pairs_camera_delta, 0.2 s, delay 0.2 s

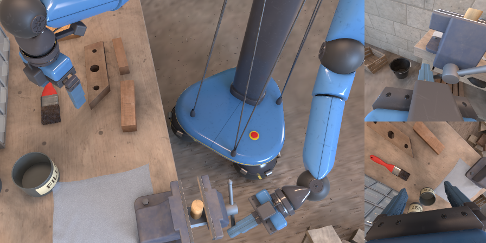R -272 -70 772, -2 49 87, 84 49 -26, 94. L 125 270 838, -85 53 7, -45 -78 43, 0. Camera 880, 2 -49 -87

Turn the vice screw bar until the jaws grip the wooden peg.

R: position x=+0 y=+3 z=+0 rotation rx=-0.1 ry=+0.1 rz=+0.1 | L: position x=-14 y=-51 z=+55 rotation rx=+0.2 ry=+0.5 rz=-0.3
